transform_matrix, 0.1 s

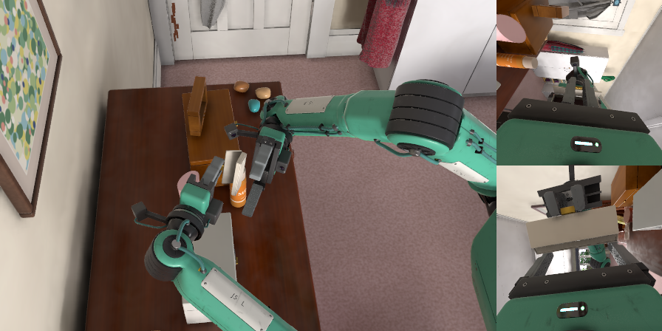R 607 -197 1405, 34 94 8, 11 4 -99, 110. L 674 -253 1410, -39 -92 -8, -13 -4 99, 15. Camera 645 340 2246, -3 -58 -81, -100 4 1
right matrix: 0.933 0.110 0.342 0.607 -0.348 0.040 0.937 -0.197 0.089 -0.993 0.076 1.405; gripper: 0.110
left matrix: 0.914 -0.128 -0.385 0.674 -0.393 -0.038 -0.919 -0.253 0.103 0.991 -0.085 1.410; gripper: 0.015

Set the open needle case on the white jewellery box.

right matrix: 0.938 0.091 0.335 0.570 -0.335 -0.009 0.942 -0.230 0.088 -0.996 0.022 1.404
left matrix: 0.886 -0.263 -0.382 0.672 -0.391 0.017 -0.920 -0.254 0.249 0.965 -0.088 1.411; gripper: 0.000
